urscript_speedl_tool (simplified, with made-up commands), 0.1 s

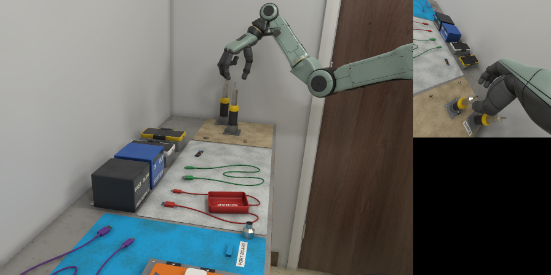R 122 220 1311, -3 100 3, -96 -2 -29, 51, tips 19 20 149, 31 90 150, 8 91 150, -13 49 79. Camera 461, 1 35 94, 100 -4 0

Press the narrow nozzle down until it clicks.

speedl(in_tool([0.114, 0.107, -0.077, 0.00, 0.00, 0.00]), a=5)
rq_move(143)
set_thumb([0.000, 0.000, 0.000])
set_index([0.000, 0.000, 0.000])
set_middle([0.000, 0.000, 0.000])
set_ring([0.000, 0.000, 0.000])
